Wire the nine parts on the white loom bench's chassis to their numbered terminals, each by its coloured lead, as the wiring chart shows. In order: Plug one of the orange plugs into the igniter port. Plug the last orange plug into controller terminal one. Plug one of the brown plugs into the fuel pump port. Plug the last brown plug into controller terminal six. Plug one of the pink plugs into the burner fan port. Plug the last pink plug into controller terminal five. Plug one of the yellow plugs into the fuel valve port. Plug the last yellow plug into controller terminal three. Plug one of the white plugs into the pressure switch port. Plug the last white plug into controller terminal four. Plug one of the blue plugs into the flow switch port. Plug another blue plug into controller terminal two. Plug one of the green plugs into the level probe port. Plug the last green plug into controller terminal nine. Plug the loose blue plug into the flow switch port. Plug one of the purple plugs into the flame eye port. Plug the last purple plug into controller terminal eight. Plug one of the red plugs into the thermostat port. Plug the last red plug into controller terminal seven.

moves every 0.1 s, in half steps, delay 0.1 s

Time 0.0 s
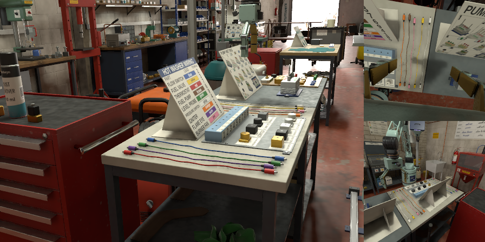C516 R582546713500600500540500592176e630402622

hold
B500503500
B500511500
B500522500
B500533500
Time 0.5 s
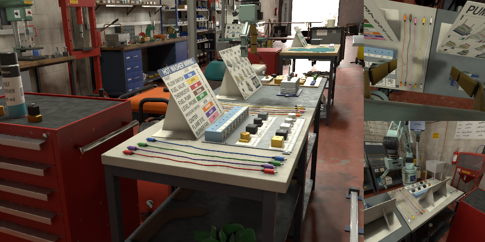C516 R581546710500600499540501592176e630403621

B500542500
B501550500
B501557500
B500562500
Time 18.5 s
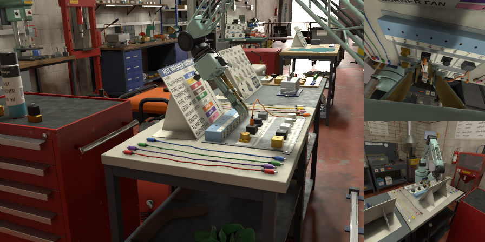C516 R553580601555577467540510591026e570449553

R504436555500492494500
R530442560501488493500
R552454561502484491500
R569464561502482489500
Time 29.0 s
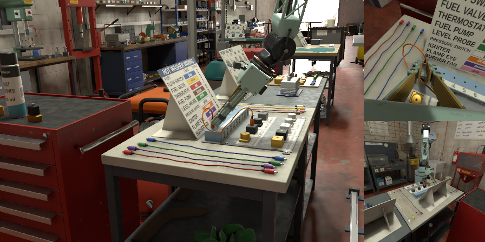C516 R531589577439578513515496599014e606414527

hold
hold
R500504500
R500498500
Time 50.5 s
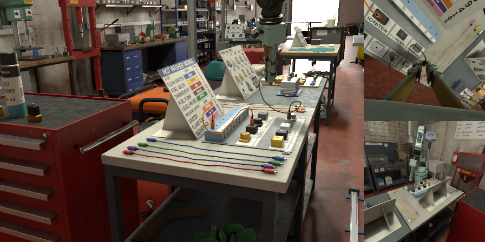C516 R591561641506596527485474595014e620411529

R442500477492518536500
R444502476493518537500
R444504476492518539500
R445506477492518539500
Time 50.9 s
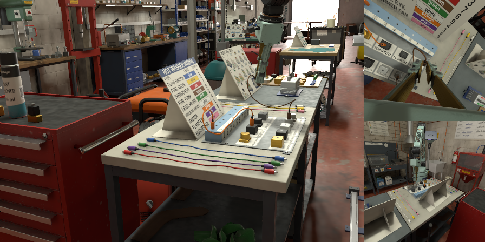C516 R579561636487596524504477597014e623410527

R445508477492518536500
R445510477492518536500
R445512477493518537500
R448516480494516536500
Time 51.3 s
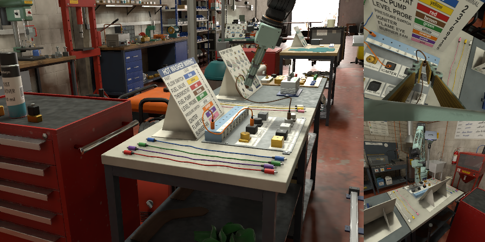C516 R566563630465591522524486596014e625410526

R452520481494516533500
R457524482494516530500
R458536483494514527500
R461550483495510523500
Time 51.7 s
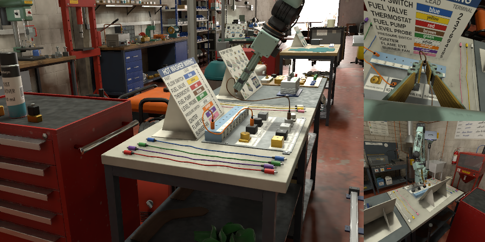C516 R557567627451584524536494593014e624411528

R473558488496506516500
R487558493499504510500
R497552497
R500544500
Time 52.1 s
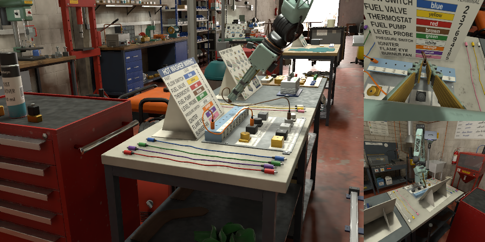C516 R552580625444579525540499591014e621417539

R501530499
R501518499
hold
R500502500
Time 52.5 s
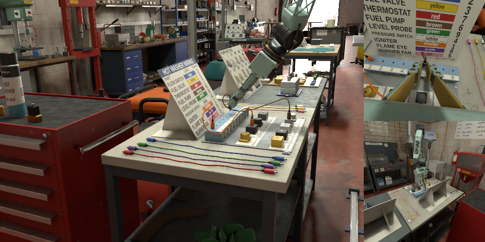C516 R552584625444579525541500591014e620419542

hold
hold
hold
R500506500503500500500
R500512500504500498500
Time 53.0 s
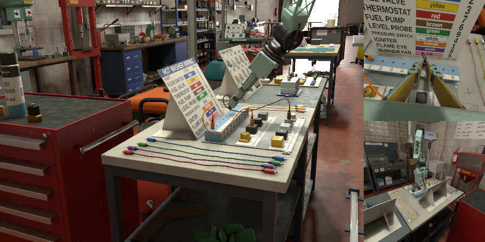C516 R552584625445579525541500591014e620419542

R499516501
R500514500
R500512500
R501512499
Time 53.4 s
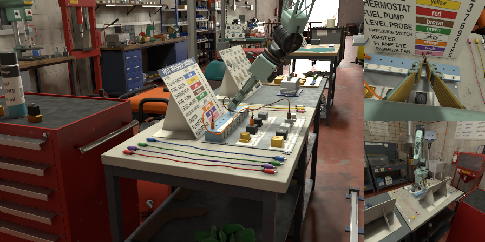C516 R552587625445579526540498591014e619420543

R501514499
R500516500
R500520500
R500522500
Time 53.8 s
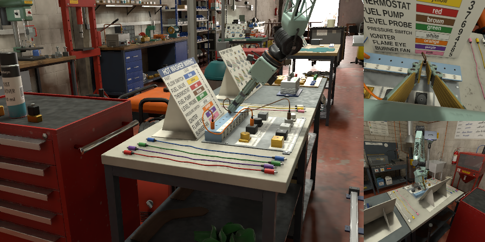C516 R552589625444579527540497591014e619421545

R500520500
hold
hold
R500504500
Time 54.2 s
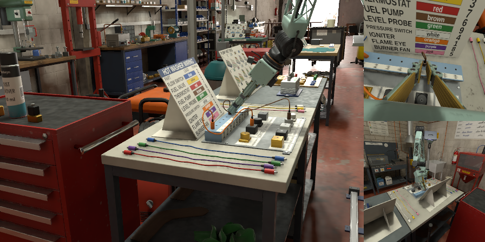C516 R552590625444578527540498591014e618422546

R500498500
hold
hold
R500498500501500501512
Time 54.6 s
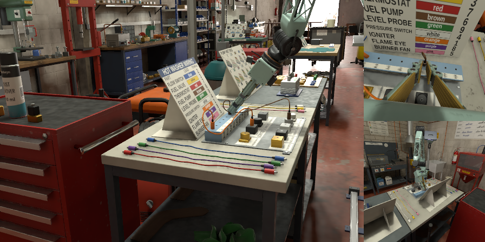C516 R552590625445579526540498591014e618422546

hold
R500500500
hold
hold
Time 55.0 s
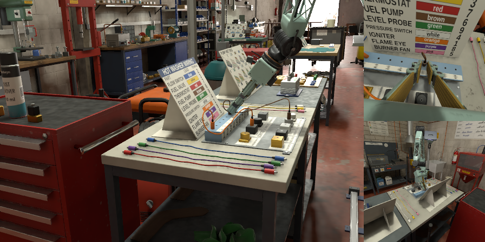C516 R552590625445579526540498591026e618422546

hold
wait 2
R504496498
R514480494
R528460487
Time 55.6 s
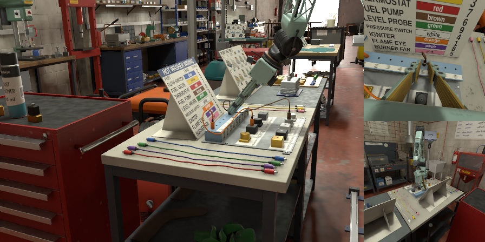C516 R553590625445579526540498591026e618421546

R540440480
R547430478
R553422472
R555420472
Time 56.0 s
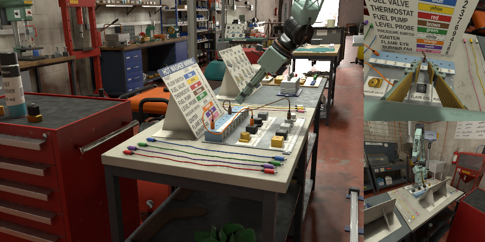C516 R563575620445579527541497591026e628411531

R555414472
R554410476
R546402480499498501500
R536398487
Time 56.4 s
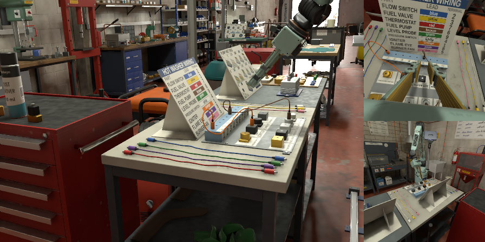C516 R574555614444578528541497591026e637403512

R525408512500500503500
R513426542500500506500
R506464579500498506500
R503498600502498507500
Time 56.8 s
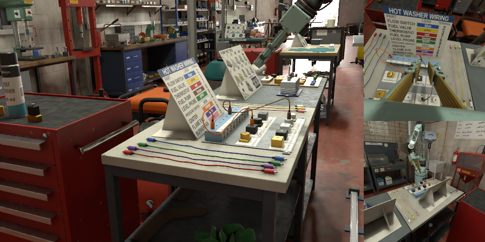C516 R578540622442577528541497591026e640401508

R499524613502500510500
R499534610503500508500
R498538609503500508500
R496542608506502508500
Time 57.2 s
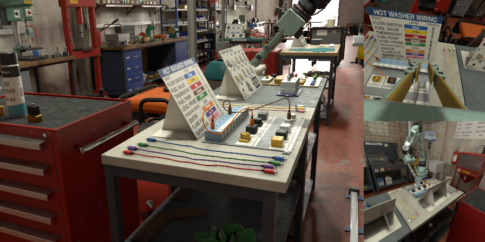C516 R578546645438574526539500592026e640410530

R493544605507502510500
R489546604506504508500
R483550601506504508500
R477550596506504508500
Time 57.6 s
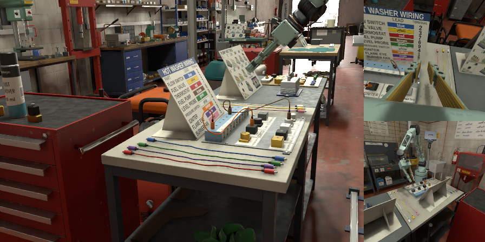C516 R576554663435571527539501592026e640419546

R471552590506502508500
R463552585506502508500
R458552578507504507500
R455550570507504507500
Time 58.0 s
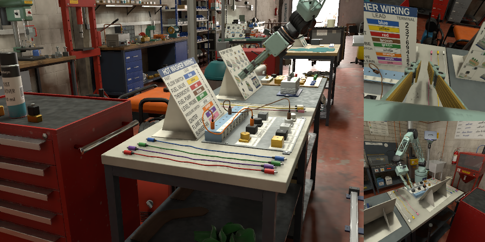C516 R569567684432568528539501592026e636436568

R452548562507504507500
R449550556506504508500
R445546548
R448544542506502505500
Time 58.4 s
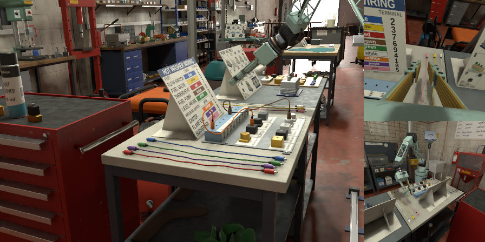C516 R559576695430565529539501592026e631448579

R446540535506502505500
R448538531
R447536525
R451534523503502503500
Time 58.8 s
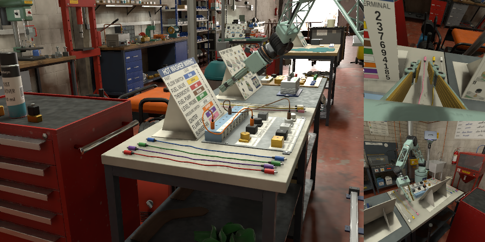C516 R548584702428563530539500592026e625456586

R453536522
R453532522
R456530519
R461526516
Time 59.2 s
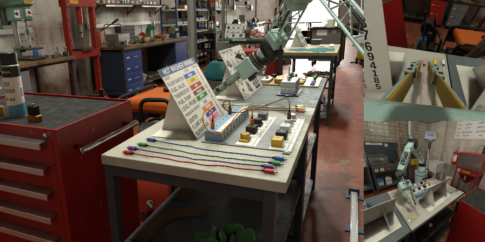C516 R540590706428562531539500592026e621462589

R471522511501502501500
R479514508
R489508506
R494506503
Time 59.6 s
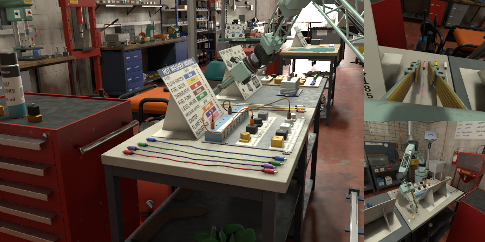C516 R534594708428562531540500592026e616468592

hold
R499500499
hold
hold
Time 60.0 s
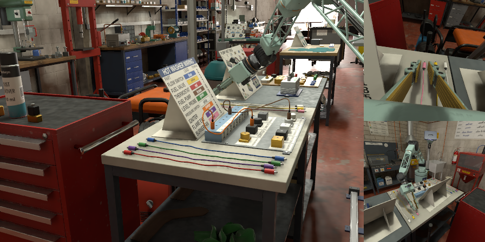C516 R534594708428562532540500592026e616468592

R493508505
R485518508
R479528511
R479530511
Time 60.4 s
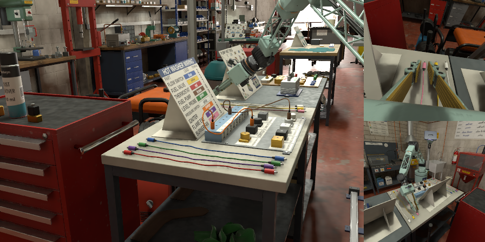C516 R531598710428562531540500592026e614471594

R483528509
R487526505
R493514505
R497508503
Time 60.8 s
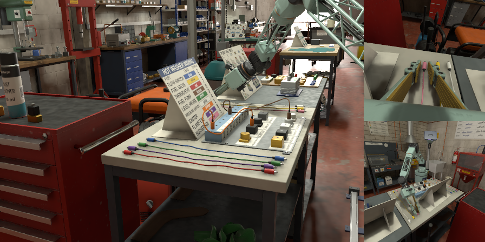C516 R528603711428562531540500592026e612476596

hold
hold
hold
R500502500500502500490
R500502500500502500490
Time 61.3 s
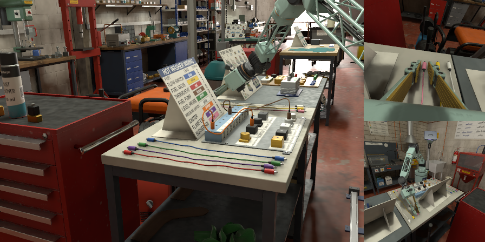C516 R528603711428562532540500592026e612476596

R500504500500500500490
R501502501500500500484
hold
hold
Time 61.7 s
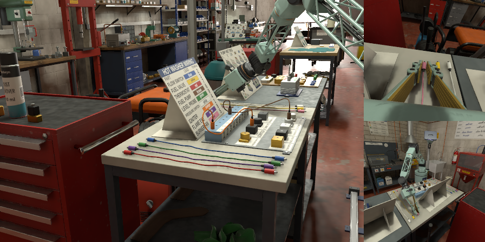C516 R528603711428561532541500591015e612476596

hold
R500502500
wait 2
R501478501
R503452503499500499500
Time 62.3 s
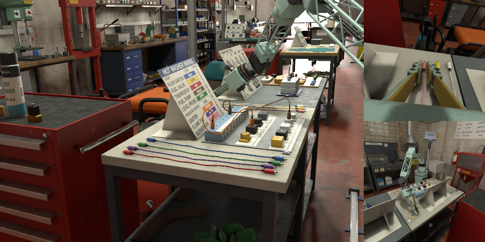C516 R528602711428561532541500591014e612475596

R508426500498500496500
R513414498497498492500
R518412495492498485500
R524416495489498476500
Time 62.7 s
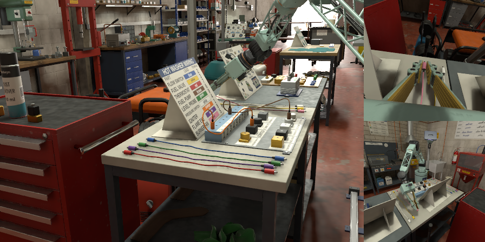C516 R530587711430564531541500591014e614467591

R527426492487500472500
R531434487486500471500
R534442477486500468500
R541450464484500464500
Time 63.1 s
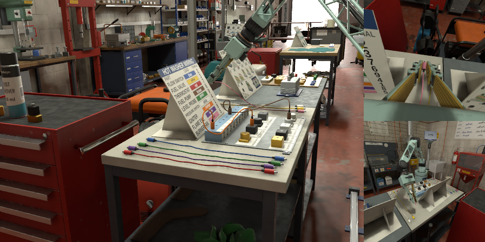C516 R536572709443578525540500591014e613458584

R546458450484500461500
R550468440483500460500
R548480436481500461500
R547484431480500460500
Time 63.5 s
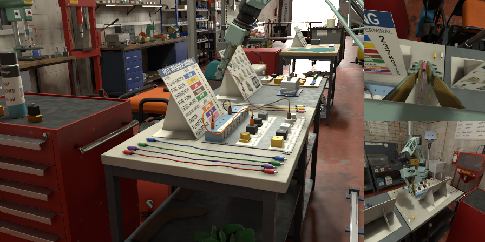C516 R547563696466593515541500591014e610449576

R546490429481498458500
R546492429481498458500
R545496427480500460500
R543498426478500458500
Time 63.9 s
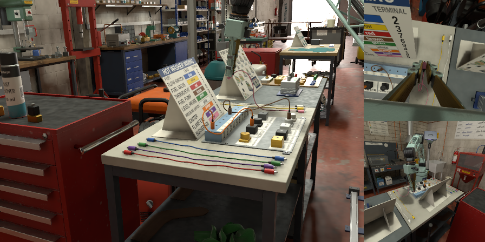C516 R557561682491599505541499591014e605446571

R543500426478500458500
R543502426480500460500
R545506427480500460500
R543508426480500460500
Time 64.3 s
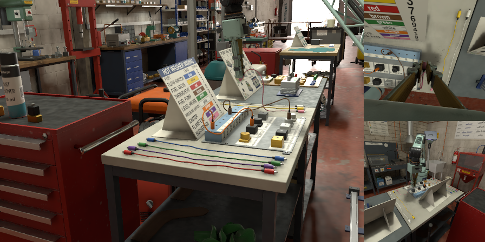C516 R567561666517598493541499591013e599446568

R542514427480500457500
R542518427480500457500
R541528429480500460500
R539538430480500463500
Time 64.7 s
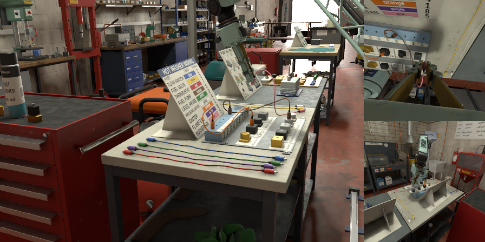C516 R575565651542589483540499592013e591449568

R534550442485500470500
R525558458488500478500
R514562472491500486500
R507562487
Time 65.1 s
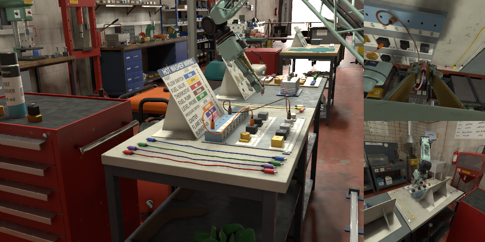C516 R581576642556579476540500592013e586455571

R501552496
R499542499
R499528499501500501500
R501518499
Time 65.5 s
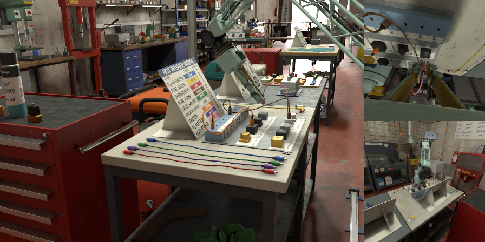C516 R581585642557578475540500592013e584459573

hold
R500502500
hold
hold
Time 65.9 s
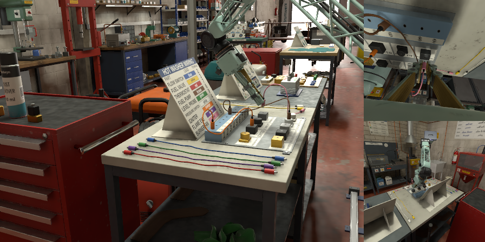C516 R581586642556579475540500592013e584460573

hold
R500510500500500497500
R499518499500500494500
R499522499500500494500
R500518500
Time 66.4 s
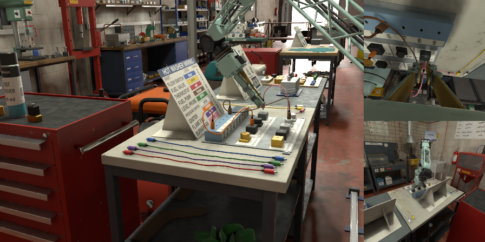C516 R581589641558577475540499591013e582462575

R500516500
R500516500
R500514500
R500514500
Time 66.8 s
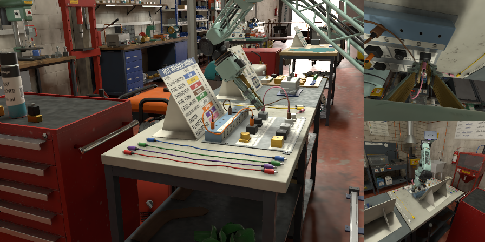C516 R581592641559577475540499592013e581464576

R500518500
R500520500
hold
hold
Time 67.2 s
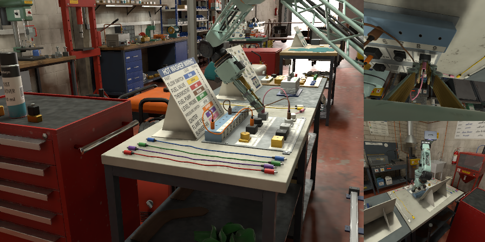C516 R581594641559577475540499591014e581465576

hold
R500504500
R500498500
hold
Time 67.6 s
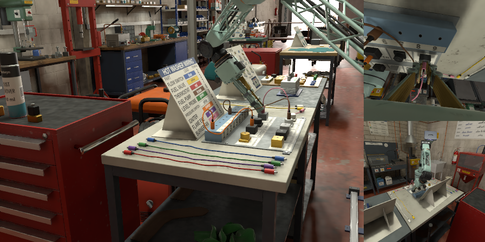C516 R581594641559577475540499592013e581465576

hold
R500498500500500500512
R500500500
hold
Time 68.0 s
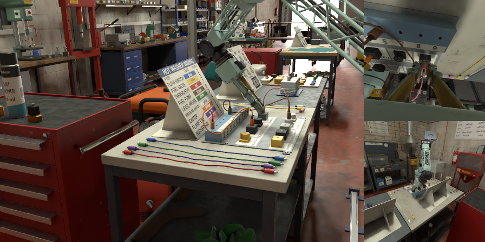C516 R581594641558577475540499592024e581464576

hold
hold
hold
R492488503
R478470509
